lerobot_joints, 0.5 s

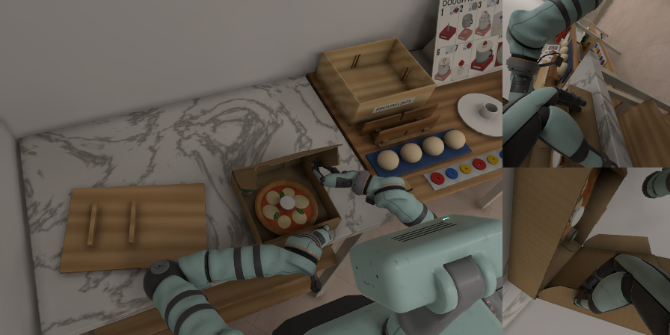R joints 18 38 -14 128 51 -46 -63, 517 -158 115, 97 0 -26, 0 100 1, 0, tips 11 34 104, 16 43 104, 5 44 104. L joints 64 31 -70 132 56 -91 60, 334 -56 44, 26 0 -97, -33 94 -9, 81, tips 13 10 103, 18 -89 104, 3 -90 106. Torso joints 221. Base. Camera 35 320 1009, 49 -28 -83, -37 -92 9
{"right_j1.pos": 17.6, "right_j2.pos": 38.4, "right_j3.pos": -14.1, "right_j4.pos": 127.7, "right_j5.pos": 51.4, "right_j6.pos": -45.9, "right_j7.pos": -63.4, "right_grip.pos": 0, "right_thumb_x.pos": 11.4, "right_thumb_y.pos": 33.8, "right_thumb_z.pos": 104.4, "right_index_x.pos": 15.6, "right_index_y.pos": 43.4, "right_index_z.pos": 104.1, "right_middle_x.pos": 4.5, "right_middle_y.pos": 43.9, "right_middle_z.pos": 104.5, "left_j1.pos": 63.9, "left_j2.pos": 30.6, "left_j3.pos": -69.9, "left_j4.pos": 132.4, "left_j5.pos": 55.8, "left_j6.pos": -91.1, "left_j7.pos": 60.2, "left_grip.pos": 100, "left_thumb_x.pos": 12.6, "left_thumb_y.pos": 10.4, "left_thumb_z.pos": 103.0, "left_index_x.pos": 18.1, "left_index_y.pos": -89.1, "left_index_z.pos": 104.2, "left_middle_x.pos": 3.1, "left_middle_y.pos": -89.6, "left_middle_z.pos": 105.5, "t1.pos": 220.9, "forward.pos": 0.0, "left.pos": 0.0, "turn_left.pos": 0.0}

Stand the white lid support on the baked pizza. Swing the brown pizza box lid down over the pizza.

{"right_j1.pos": 10.8, "right_j2.pos": 36.7, "right_j3.pos": -16.8, "right_j4.pos": 125.9, "right_j5.pos": 43.5, "right_j6.pos": -29.6, "right_j7.pos": -76.9, "right_grip.pos": 0, "right_thumb_x.pos": 16.0, "right_thumb_y.pos": 60.2, "right_thumb_z.pos": 91.0, "right_index_x.pos": 16.7, "right_index_y.pos": 29.1, "right_index_z.pos": 96.6, "right_middle_x.pos": 3.9, "right_middle_y.pos": 36.5, "right_middle_z.pos": 100.9, "left_j1.pos": 63.9, "left_j2.pos": 30.5, "left_j3.pos": -69.8, "left_j4.pos": 132.3, "left_j5.pos": 55.7, "left_j6.pos": -91.2, "left_j7.pos": 60.3, "left_grip.pos": 100, "left_thumb_x.pos": 12.7, "left_thumb_y.pos": 10.9, "left_thumb_z.pos": 102.8, "left_index_x.pos": 18.0, "left_index_y.pos": -89.2, "left_index_z.pos": 104.6, "left_middle_x.pos": 1.3, "left_middle_y.pos": -92.1, "left_middle_z.pos": 105.1, "t1.pos": 220.9, "forward.pos": 0.0, "left.pos": 0.0, "turn_left.pos": 0.0}
